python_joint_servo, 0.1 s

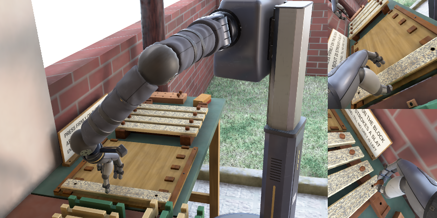R joints 61 30 -79 90 54 -50 19, 570 -29 99, 0 0 -100, 71 71 0, 9, tips 15 35 124, 24 60 125, 7 59 125, -10 43 56, -22 41 51. L joints 77 98 -123 87 143 -54 -120, 263 525 46, 0 0 -100, -28 96 0, 61, tips 15 -9 124, 24 -85 126, 7 -84 125, -10 -40 66, -22 -39 59. Torso joints 773. Base. Camera -424 1211 691, 52 -76 -39, -83 -55 -5
right.servo_j([1.068, 0.515, -1.384, 1.574, 0.942, -0.875, 0.324])
right.gripper.move(0.009)
right.move_thumb(0.015, 0.035, 0.124)
right.move_index(0.024, 0.060, 0.125)
right.move_middle(0.007, 0.059, 0.125)
right.move_ring(-0.010, 0.043, 0.056)
right.move_little(-0.022, 0.041, 0.051)
left.servo_j([1.346, 1.711, -2.140, 1.511, 2.502, -0.949, -2.091])
left.gripper.move(0.061)
left.move_thumb(0.015, -0.009, 0.124)
left.move_index(0.024, -0.085, 0.126)
left.move_middle(0.007, -0.084, 0.125)
left.move_ring(-0.010, -0.040, 0.066)
left.move_little(-0.022, -0.039, 0.059)
torso.move(0.773)
base.move(0.000, 0.000, 0.000)

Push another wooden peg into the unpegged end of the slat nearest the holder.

right.servo_j([1.053, 0.513, -1.388, 1.560, 0.933, -0.859, 0.319])
right.gripper.move(0.000)
right.move_thumb(0.015, 0.051, 0.118)
right.move_index(0.022, 0.052, 0.123)
right.move_middle(0.006, 0.051, 0.121)
right.move_ring(-0.010, 0.042, 0.056)
right.move_little(-0.021, 0.041, 0.052)
left.move_thumb(0.015, -0.008, 0.124)
left.move_index(0.024, -0.084, 0.126)
left.move_little(-0.021, -0.039, 0.058)
